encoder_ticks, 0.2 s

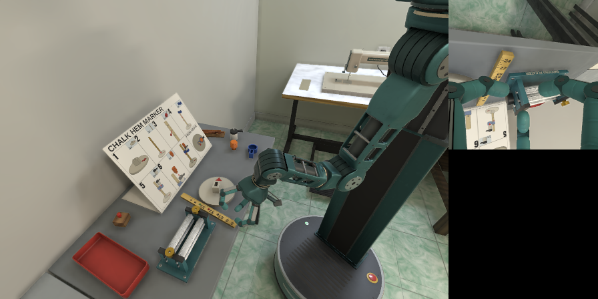R joints 23 10 111 -21 -113 -40, 476 -196 858, 61 -19 -77, 78 32 54, 44, tips 0 -29 137, 27 16 137, -27 16 136. Torso joints 665. Base. Camera 716 137 1462, -44 -64 -63, -80 60 -5
2305,2160,3311,1804,765,1587,44,0,-29,137,27,16,137,-27,16,136,665,0,0,2048

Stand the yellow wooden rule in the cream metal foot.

2288,2181,3277,1734,764,1494,44,0,-30,137,26,15,137,-26,16,136,665,0,0,2048
